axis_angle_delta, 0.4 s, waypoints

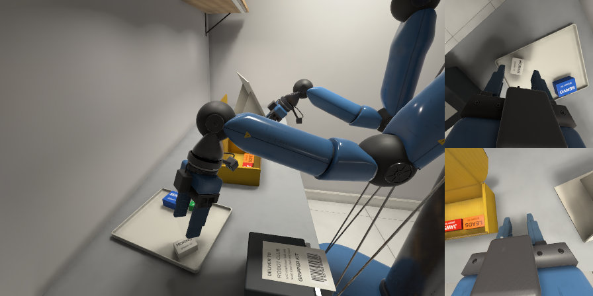R 491 -278 98, 67 0 -74, 0 -100 0, 34. L 638 298 83, 25 23 -94, 67 -74 0, 58. Base. Camera 502 624 423, 16 -89 -44, -98 -18 0

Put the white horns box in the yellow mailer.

right position: 0.0 0.0 0.0
left position: 0.7 0.6 -5.7; rotation: 0.15 -0.07 0.99 0.5
base: 0.0 0.0 0.0
